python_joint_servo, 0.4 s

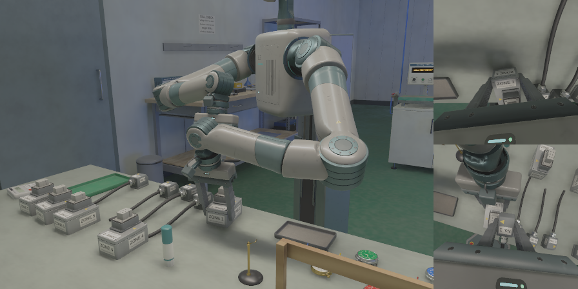R joints 72 -9 -85 106 -119 96 -114, 419 227 144, 18 18 -97, 71 -71 0, 42. L joints 31 55 -42 119 -103 99 96, 423 299 33, -19 -19 -96, 70 -71 0, 70. Torso joints 744. Camera 704 1194 468, -29 -93 -24, -95 31 -3
right.servo_j([1.263, -0.159, -1.491, 1.856, -2.080, 1.673, -1.989])
right.gripper.move(0.042)
left.servo_j([0.533, 0.956, -0.727, 2.085, -1.802, 1.720, 1.668])
left.gripper.move(0.070)
torso.move(0.744)

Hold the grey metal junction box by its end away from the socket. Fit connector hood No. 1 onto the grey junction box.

right.servo_j([1.234, -0.228, -1.506, 1.828, -2.097, 1.686, -1.959])
right.gripper.move(0.032)
left.servo_j([0.536, 0.955, -0.728, 2.091, -1.806, 1.725, 1.676])
left.gripper.move(0.060)
torso.move(0.742)
